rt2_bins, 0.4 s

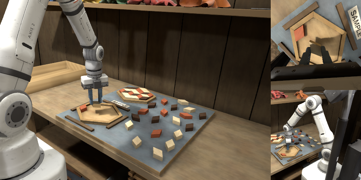R 483 119 83, 1 0 -100, 89 -45 1, 29. Base. Camera -115 -536 495, 75 55 -37, 60 -80 4

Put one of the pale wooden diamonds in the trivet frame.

0 86 118 123 128 129 118 254 128 128 128
